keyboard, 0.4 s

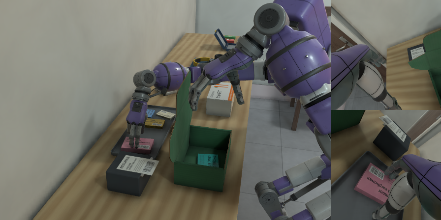R -106 685 1090, -9 100 1, -21 -1 -98, 84, tips 15 -2 124, 24 98 125, 6 96 125, -10 40 66. L 124 367 750, 0 100 0, 100 0 9, 96, tips 15 12 123, 21 -106 124, 4 -106 125, -13 -107 122. Base. Camera 720, 0 46 89, 100 1 0

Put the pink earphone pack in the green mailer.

R> d1 r6 s11 k1 q2 l3 z3 index 0 1 0
